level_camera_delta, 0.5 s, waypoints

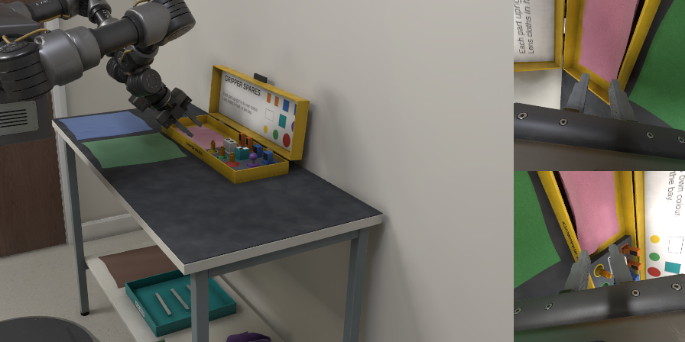R -177 555 1762, 60 72 35, 63 -69 36, 29. L -274 556 1930, 61 72 34, -62 70 -35, 30. Base. Camera 1436, 1 36 93, 100 -2 0

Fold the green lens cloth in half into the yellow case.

R449491478484502528518 L451491480484501529517 B501500500
